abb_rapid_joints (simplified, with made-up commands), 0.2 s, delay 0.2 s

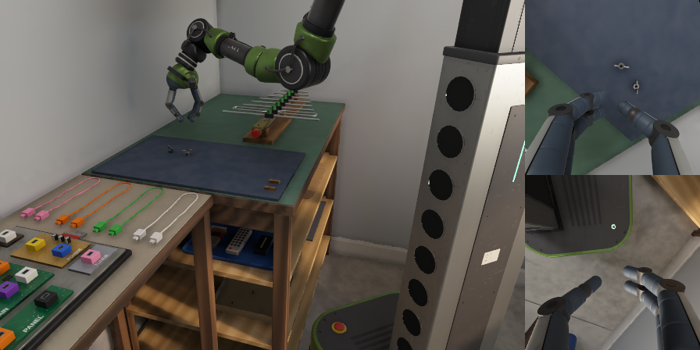R joints 0 -22 57 0 -69 0, 103 -221 554, 12 0 -99, 99 0 12, 30, tips 0 -24 146, 12 23 147, -12 23 147. L joints 28 15 89 -35 -85 -117, 498 513 913, 1 -1 -100, -6 100 -1, 13, tips 0 16 146, 12 -15 147, -12 -15 147. Torso joints 705. Base. Camera -659 724 1260, 84 -33 -42, -37 -93 0
T_ROB_R: MoveAbsJ [0.2,-21.6,57.3,-0.2,-68.6,-0.3], v10, fine, tool0;
T_ROB_R: g_MoveTo 30.1;
T_ROB_R: Set_thumb [0.0,-23.9,145.5];
T_ROB_R: Set_index [11.5,23.3,146.9];
T_ROB_R: Set_middle [-11.5,23.3,146.9];
T_ROB_L: MoveAbsJ [27.9,14.9,88.7,-35.4,-85.2,-117.3], v10, fine, tool0;
T_ROB_L: g_MoveTo 13.3;
T_ROB_L: Set_thumb [0.0,15.5,145.5];
T_ROB_L: Set_index [11.5,-15.0,146.7];
T_ROB_L: Set_middle [-11.5,-14.8,146.8];
Set_torso [704.8];
Set_base [0.0,0.0,0.0];

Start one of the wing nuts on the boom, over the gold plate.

T_ROB_R: g_MoveTo 30.0;
T_ROB_R: Set_thumb [0.0,-24.4,146.2];
T_ROB_L: MoveAbsJ [32.5,19.0,80.6,-36.3,-83.7,-112.9], v200, fine, tool0;
T_ROB_L: g_MoveTo 13.6;
T_ROB_L: Set_thumb [0.0,15.8,145.6];
T_ROB_L: Set_index [11.5,-15.4,146.7];
T_ROB_L: Set_middle [-11.5,-14.6,146.8];
